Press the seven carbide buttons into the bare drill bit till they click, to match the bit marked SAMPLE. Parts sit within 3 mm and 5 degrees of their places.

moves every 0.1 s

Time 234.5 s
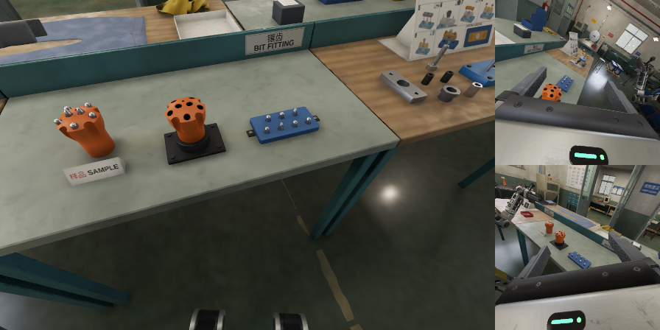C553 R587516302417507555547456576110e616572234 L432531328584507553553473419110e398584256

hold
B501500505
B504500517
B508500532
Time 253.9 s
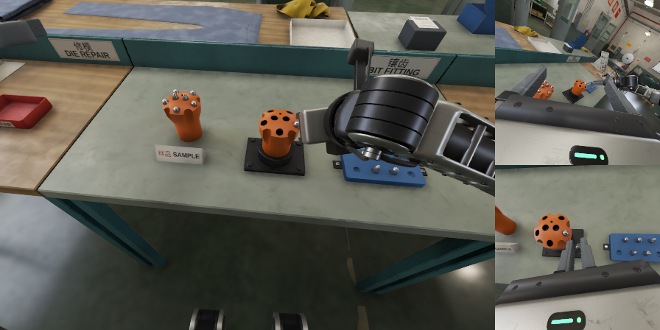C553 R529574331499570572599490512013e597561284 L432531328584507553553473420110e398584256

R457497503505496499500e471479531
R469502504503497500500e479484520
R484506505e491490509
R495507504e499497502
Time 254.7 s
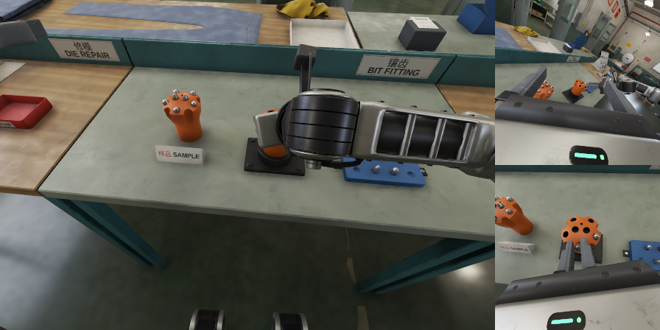C553 R515576333496566575598488515013e588554293 L432531328584507553553473419110e398584256

R500500500
hold
hold
R500502501500500500493
R500504502500500500493e501495501
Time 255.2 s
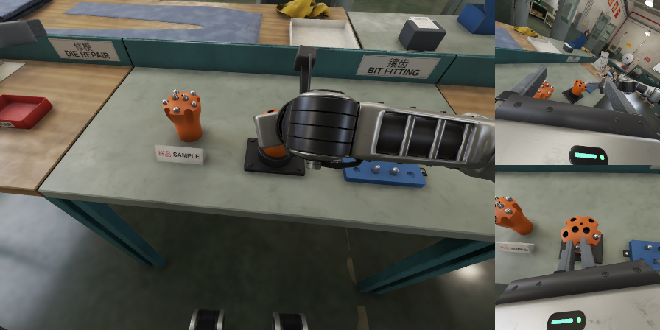C553 R515576333496566575598488516013e588554293 L432531328584507553553473419110e398584256

R500506503500500500494e502492502
R500506504e501492502
R500507504
R500508504
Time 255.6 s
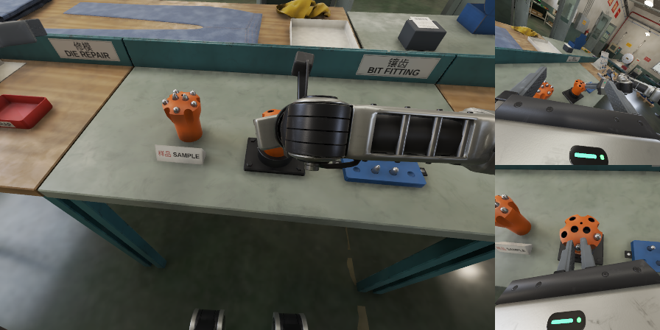C553 R515579335496566575598488515012e589551294 L432531328584507553553473419110e398584256

R501510505
R501509504
R501509504
R501508504
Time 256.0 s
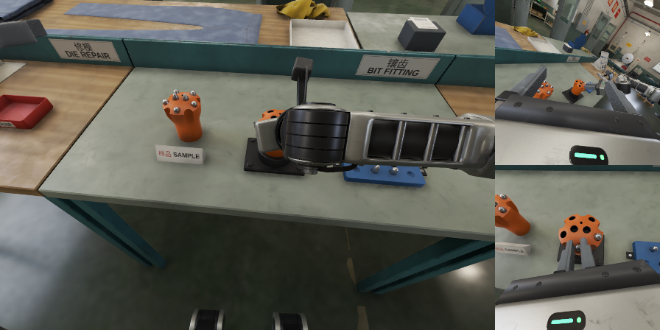C552 R515580336496565576598488515012e589552293 L432531328584507553553473419110e398584257

R500501500
R500495498
R500494497
hold
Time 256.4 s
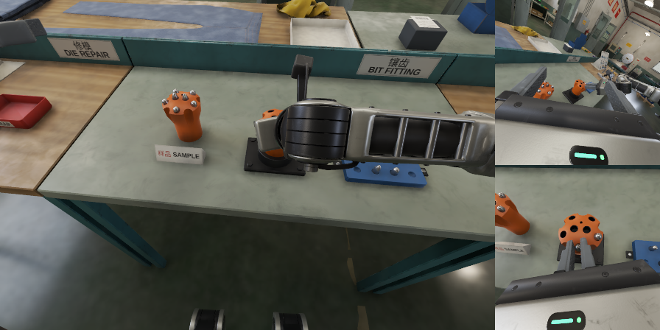C553 R516580335496567574598488516012e589552293 L432531328584507553553473420110e398584256

hold
hold
R500494497501500500510
R500494497501500500507
hold
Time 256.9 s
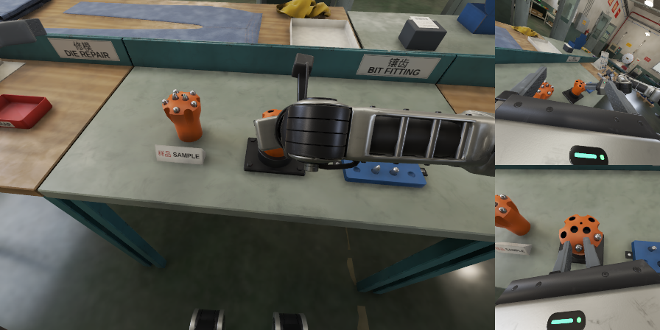C553 R515579335496566575598488515021e589552294 L432531328584507553553473419110e398584256

hold
R500499500
R500493497e499488504
R504487495e503480504
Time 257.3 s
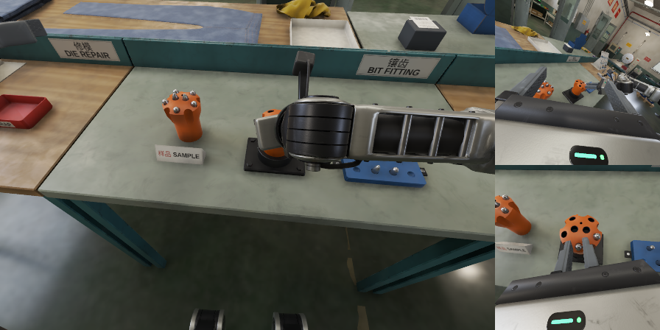C553 R515578334496566575598488515019e589549294 L432531328584507553553473419110e398584256

R519492498498501500500e518484494
R535500502495502501500
R545506505492503502500
R549511507490504502500
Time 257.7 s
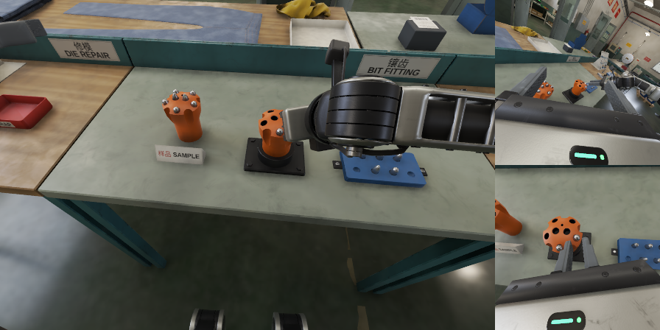C553 R529577334497571570599491513019e601545287 L432531328584507553553473419110e398584256

R549514509489505502500
R548516509489506502500
R547518508488506502500
R547520508488505503500
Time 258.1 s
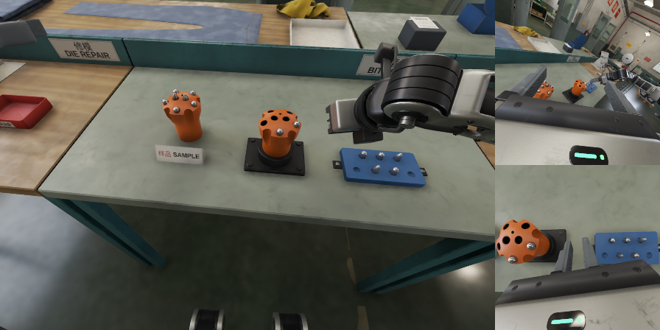C553 R550584338500582557600496506019e614543274 L432531328584507553553473419110e398584256

R545522509489504502500
R542525508491504502500
R534528506493504502500
R525527504494503501500
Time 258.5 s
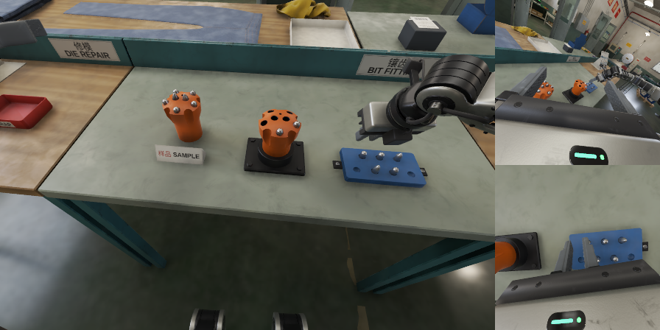C553 R568594341500589545600500500019e619543266 L432531328584507553553473419110e398584256

R513522502
R504516501
R501508500
hold
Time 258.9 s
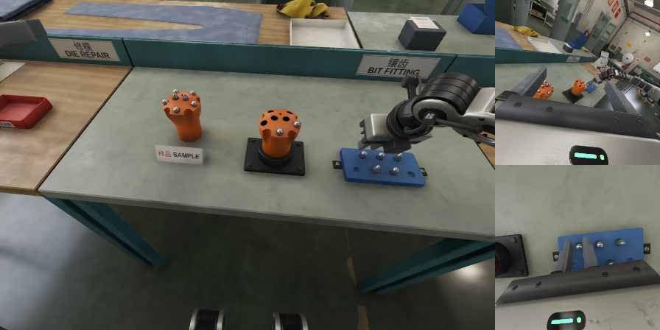C553 R571602342500591542600500499019e619545265 L432531328584507553553473419110e398584256

hold
hold
hold
R500506500
R500511500
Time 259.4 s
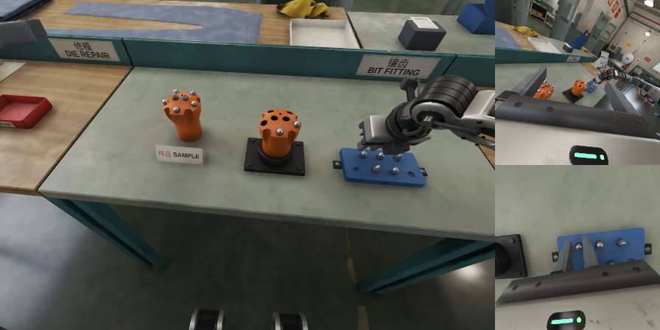C553 R572603342500591542600500499019e619545265 L432531328584507553553473419110e398584256

R500510500
R500506501
hold
R500501500
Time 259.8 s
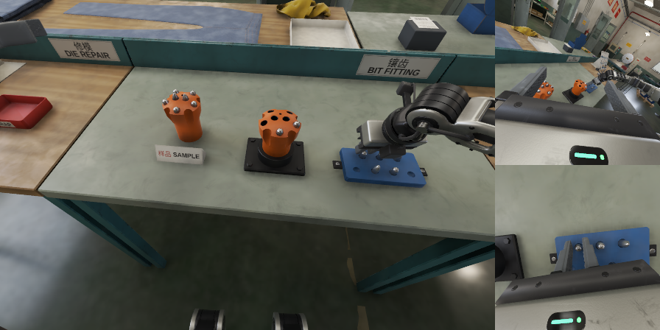C553 R571606342500591542600500499019e619546265 L432531328584507553553473419110e398584256

hold
hold
R500500500500500500491
hold
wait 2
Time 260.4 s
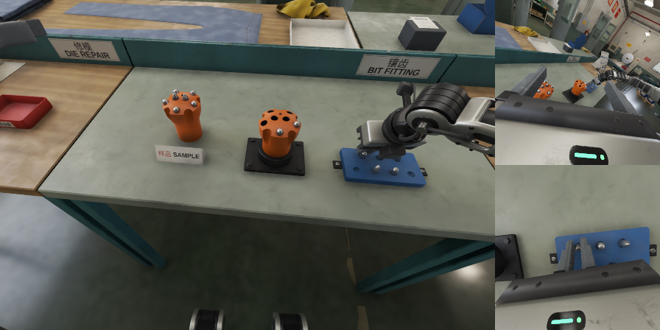C553 R571606342500591542600500499013e619546265 L432531328584507553553473419110e398584256

R500495500500500500497
R500486500
R497475500500500499500
R492465500500499497500
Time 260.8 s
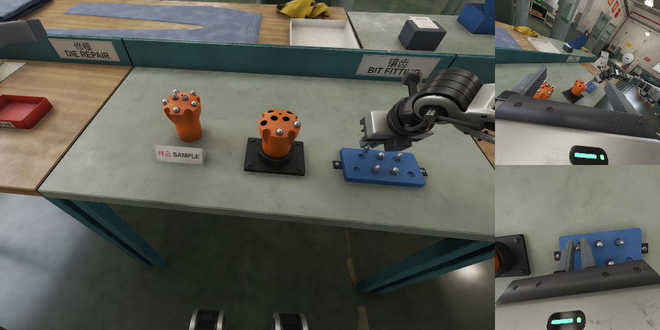C553 R571598342501591542600499500013e619544266 L432531328584507553553473419110e398584256

R484459500500498496500
R475458500500497494500
R468462500501496493500
R462467500501496492500e477487534
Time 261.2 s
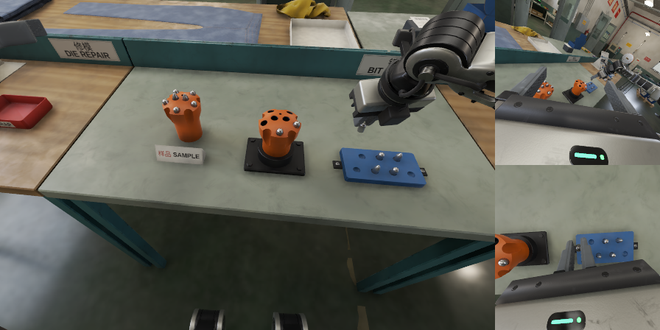C553 R559581342507590543599490505013e614541275 L432531328584507553553473419110e398584256

R458471500501496491500e470486538
R455475500501495491500
R453479500500495491500
R452482500500496491500e456482534
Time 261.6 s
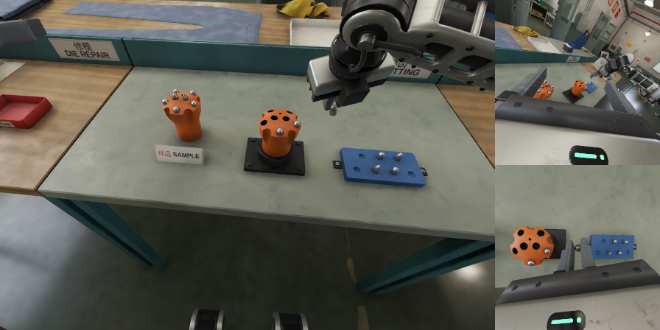C553 R539570342517588545596476512013e599535291 L432531328584507553553473419110e398584256

R450486499501496492500e454471529 Le501500500
R450490500501496492500e450462524
R450495500501496492500e448468519
R449500500501496493500e447478514
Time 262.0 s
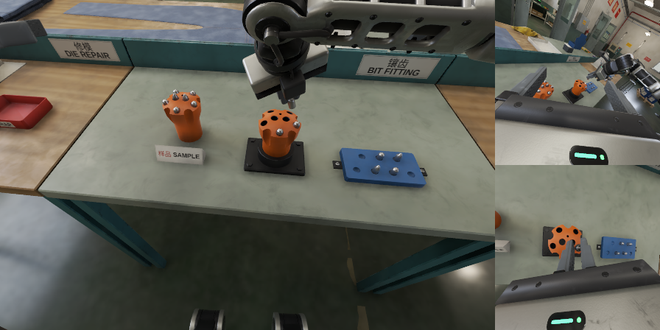C553 R517567342525584547592464517013e577521302 L432531328584507553553473420110e398584256

R455509500501496494500e452487509
R467519501501497495500
R482523501500498497500
R495520501
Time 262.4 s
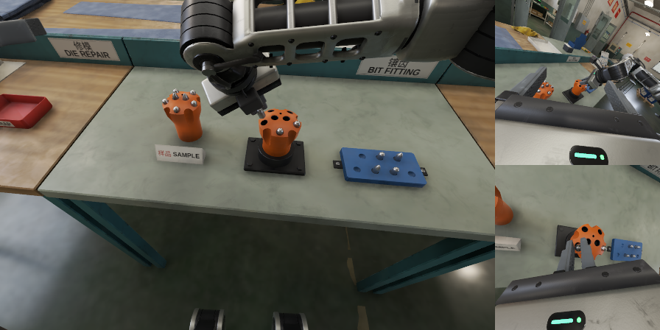C553 R505574342529582549588457520013e560520305 L432531328584507553553473419110e398584257

R501512501
hold
hold
hold
R501500500
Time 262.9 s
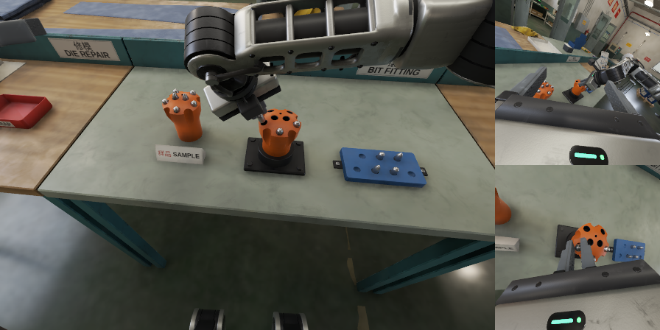C553 R505576342529582549588458520013e560522305 L432531328584507553553473419110e398584257

hold
R500500500
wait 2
R501502500500500500493
R501504501500500500493
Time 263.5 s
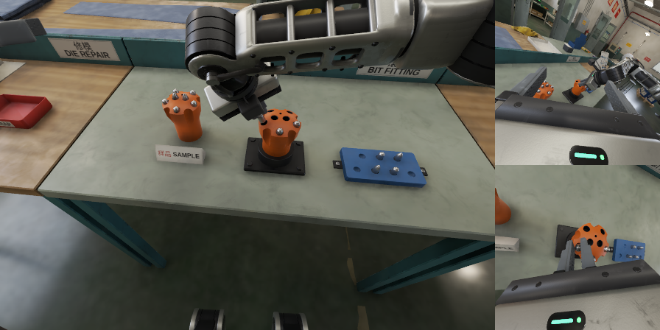C553 R505576342528582549589458520013e560522305 L432531328584507553553473419110e398584257

R502505501500500500494
R503506501
R504508500
R504509500
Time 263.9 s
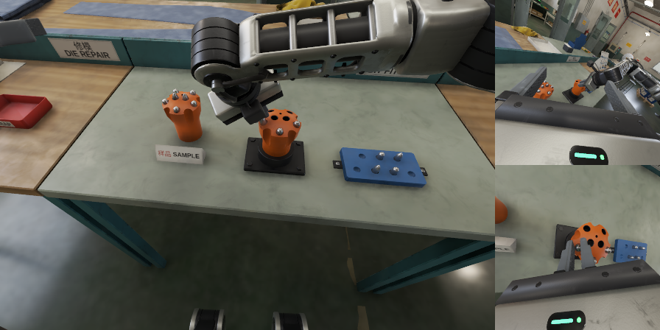C553 R506579343528582549589458520012e561523305 L432531328584507553553473419110e398584257

R504509501
R504509501
hold
hold
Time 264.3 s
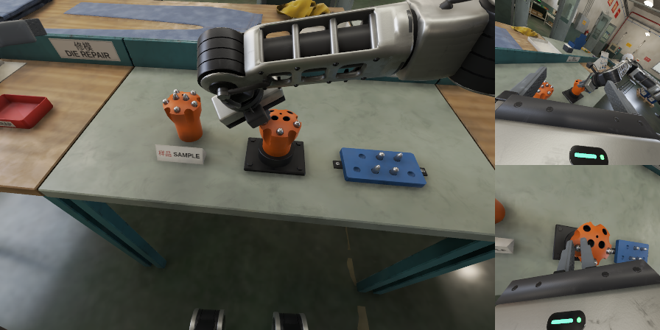C552 R507581343528582550589458519013e562524306 L432531328584507553553473419110e398584257

R500501499
R498495499
R497494499
hold
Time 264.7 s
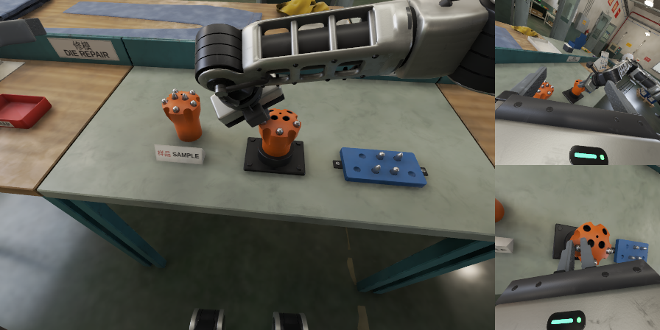C553 R507581343529583548588458520012e562524305 L432531328584507553553473420110e398584256

hold
hold
R498494499501500500510
R497494499501500500507
hold
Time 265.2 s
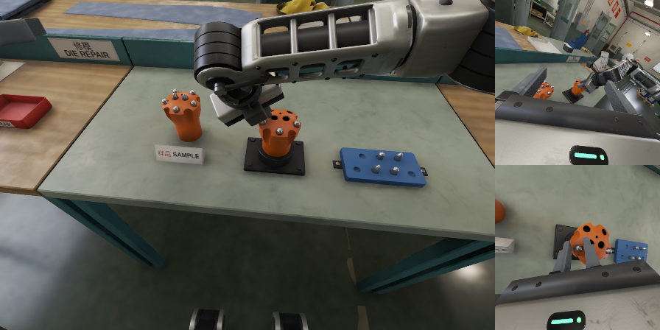C553 R506580343528582549589458520019e561524306 L432531328584507553553473419110e398584257

hold
R499496500
R496487499
R504481498500501501500
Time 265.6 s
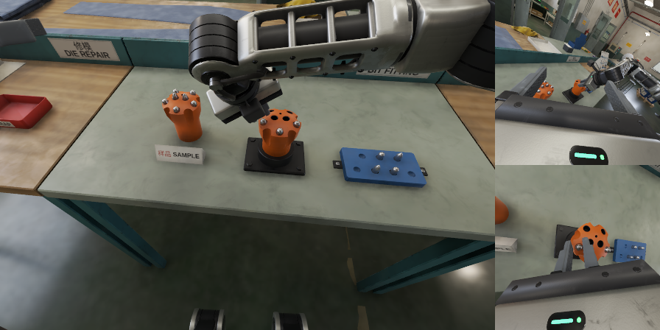C553 R505577343529582549588458520019e560522305 L432531328584507553553473419110e398584257

R522480498500502503500
R539485499500503505500
R548493499500504506500
R551501499499505507500
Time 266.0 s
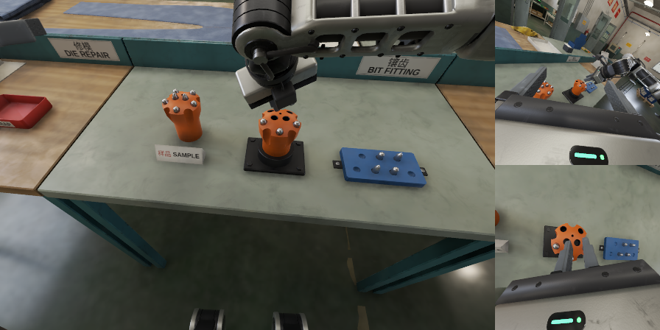C553 R520570342525584548592464516019e577519302 L432531328584507553553473419110e398584257

R551505499499505508500
R551508499499505508500
R551510499499506508500
R551513499499506509500e544508466
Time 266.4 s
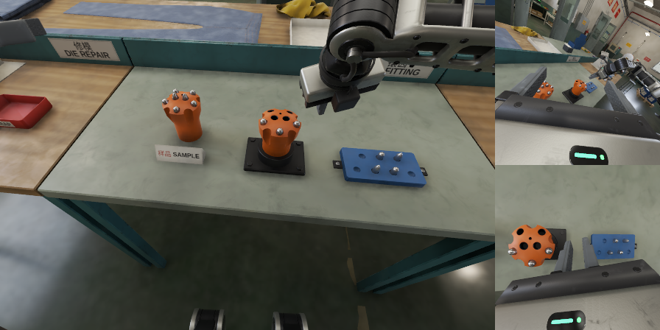C553 R543574341518587545597476508019e600523290 L432531328584507553553473419110e398584257

R550515499499506509500e541509463
R549517499500506508500e537510461
R548520499500505508500e531509461
R546524499499505508500
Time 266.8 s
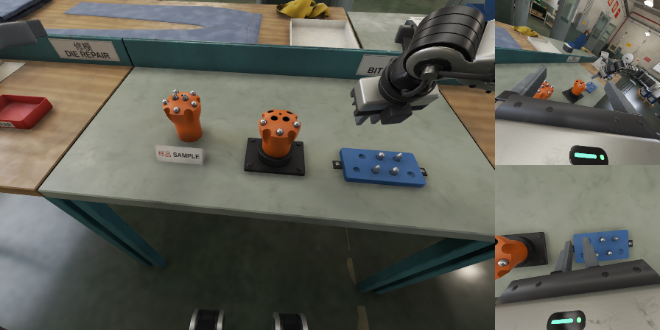C553 R564581341510590543599489500019e616528274 L432531328584507553553473419110e398584256

R544528500499505507500
R536532500500504506500
R526534499500504505500
R516530499500503503500
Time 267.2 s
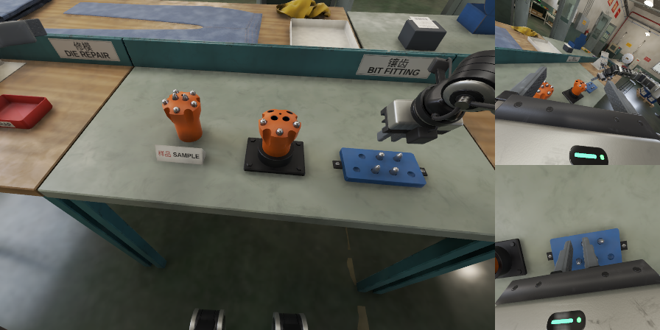C553 R580595341504591542600499493019e622532262 L432531328584507553553473419110e398584257

R507522500
R502513500
R499505500
hold
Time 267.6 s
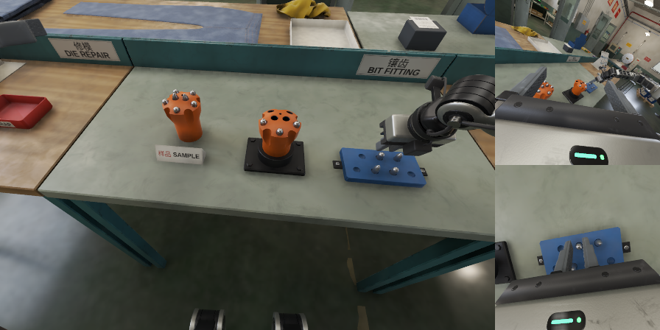C553 R582602341504591542600500492019e623534262 L432531328584507553553473419110e398584257

R500500500
hold
hold
R500505500
R500510500
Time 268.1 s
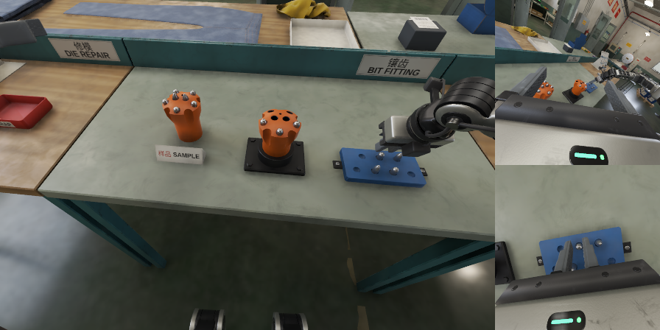C553 R582603341504591542600500492019e623535262 L432531328584507553553473419110e398584257

R500510500
R500506501
R500503500
hold
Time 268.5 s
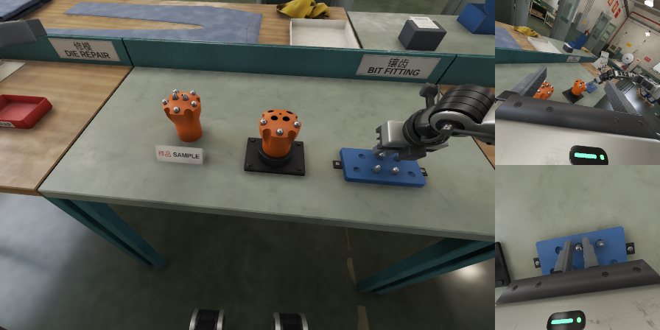C553 R582606341504591542600500492019e622536263 L432531328584507553553473419110e398584257

hold
R500500500
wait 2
R500500500500500501491
hold
R500500500500500500500
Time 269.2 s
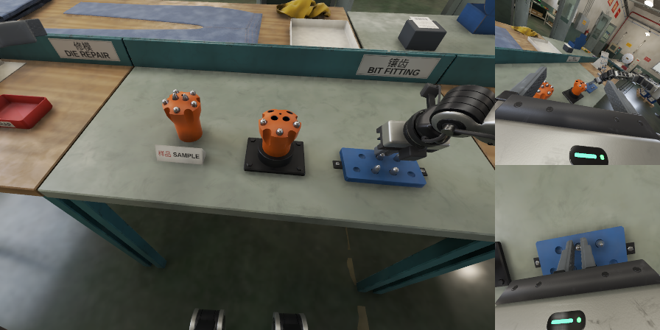C553 R582606341503591542600500492013e622536262 L432531328584507553553473419110e398584257

hold
R500495500
R500487500500500500497
R495477502499499501500
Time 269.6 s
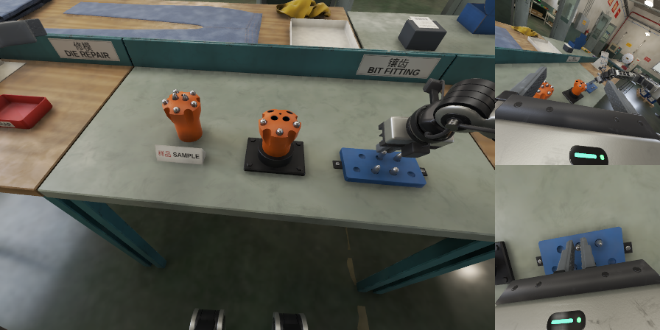C553 R582602341503591542600500493013e622535262 L432531328584507553553473419110e398584257

R486468504497498503500
R475465507496498505500e493486516
R464467509494497506500e488488524
R457471511493496507500e483492530
